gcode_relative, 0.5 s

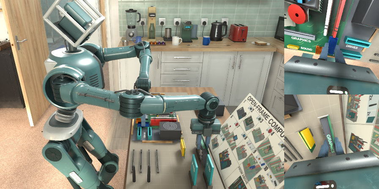R 614 -284 75, 0 0 -100, 100 0 0, 21. L 363 -61 51, 0 0 -100, 0 -100 0, 21. Base. Camera 376 -1080 683, -2 91 -42, 100 2 0

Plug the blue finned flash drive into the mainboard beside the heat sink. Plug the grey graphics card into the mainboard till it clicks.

T1 G91 G1 X0.0 Y0.0 Z0.0 A0.0 B0.0 C0.0 S0.3
T2 G91 G1 X-0.9 Y0.7 Z0.0 A0.0 B0.0 C0.0 S36.0
